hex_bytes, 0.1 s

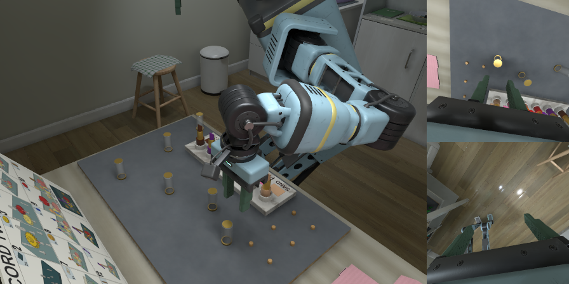R -144 369 1461, 0 100 0, -6 0 100, 110. L 49 493 481, 0 100 2, -62 -1 78, 38. Base. Camera 614, 0 59 81, 100 0 0

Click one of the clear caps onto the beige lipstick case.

80080080080080080000086E7E9862800800800A78800800800
